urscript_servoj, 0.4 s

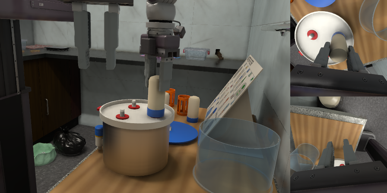R joints 26 37 23 80 0 39 -135, 471 -388 328, 0 -1 -100, -94 -33 0, 26. L joints -33 60 19 60 0 40 -91, 483 -92 234, 0 -1 -100, 83 -56 0, 43. Torso joints 932. Base. Camera 636 -704 375, -28 92 -27, 95 30 4
servoj([0.4497, 0.6509, 0.4055, 1.3905, -0.0056, 0.6865, -2.3575]) # right
rq_move(186) # right
servoj([-0.5846, 1.0442, 0.3388, 1.0446, 0.0046, 0.7062, -1.5796]) # left
rq_move(139) # left
set_torso([0.932])
set_base([0.000, 0.000, 0.0000])

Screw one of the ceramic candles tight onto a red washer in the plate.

servoj([0.4501, 0.6506, 0.4065, 1.3915, -0.0054, 0.6848, -2.3579]) # right
servoj([-0.5847, 1.0434, 0.3383, 1.0454, 0.0040, 0.7089, -1.5716]) # left
rq_move(152) # left
